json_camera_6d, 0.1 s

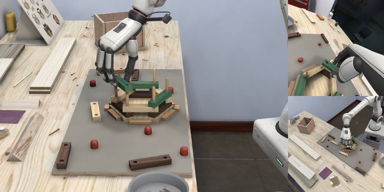R -77 -54 1553, 1 92 40, -85 22 -48, 22, tips 21 43 177, 30 87 178, 5 86 178, -18 84 173, -39 85 155. Base. Camera 736, -1 -91 -42
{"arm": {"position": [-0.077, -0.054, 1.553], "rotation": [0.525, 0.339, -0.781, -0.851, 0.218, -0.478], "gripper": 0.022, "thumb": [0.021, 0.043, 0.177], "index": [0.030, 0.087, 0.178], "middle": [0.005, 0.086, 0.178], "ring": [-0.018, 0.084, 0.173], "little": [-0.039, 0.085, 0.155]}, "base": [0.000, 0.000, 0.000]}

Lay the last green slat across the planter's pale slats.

{"arm": {"position": [-0.077, -0.037, 1.561], "rotation": [0.525, 0.339, -0.780, -0.851, 0.217, -0.478], "gripper": 0.007, "thumb": [0.021, 0.053, 0.174], "index": [0.029, 0.081, 0.176], "middle": [0.005, 0.085, 0.177], "ring": [-0.018, 0.083, 0.172], "little": [-0.039, 0.084, 0.155]}, "base": [0.000, 0.000, 0.000]}
